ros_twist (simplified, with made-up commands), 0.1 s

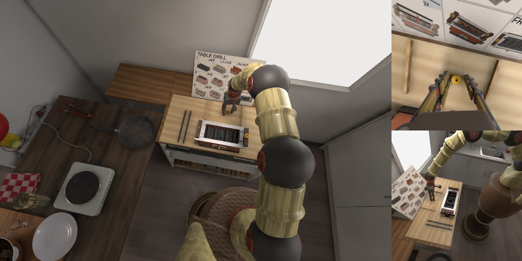R 661 230 32, 0 0 -100, 42 -91 0, 41. Base. Camera 38 217 1045, 38 14 -91, 36 -93 0

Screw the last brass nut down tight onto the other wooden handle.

twist: {linear: {x: 0.000, y: 0.000, z: 0.000}, angular: {x: 0.00, y: 0.00, z: 0.00}}
gripper: {position: 0.001}
cmd_vel: {linear: {x: 0.000, y: 0.000}, angular: {z: 0.00}}
